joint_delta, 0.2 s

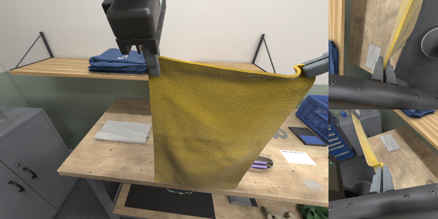R joints 148 63 -89 120 -56 44 -70, 387 -219 662, 31 72 -61, 95 -29 14, 3. L joints 162 11 -98 105 -75 43 -83, 392 51 654, 45 -6 -89, -89 2 -45, 3. Torso joints 765. Base. Head 6 34. Camera 138 8 732, 82 8 -57, 10 -100 0

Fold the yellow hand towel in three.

R498509509514508510505498 L500502509510497516509497 B500500500
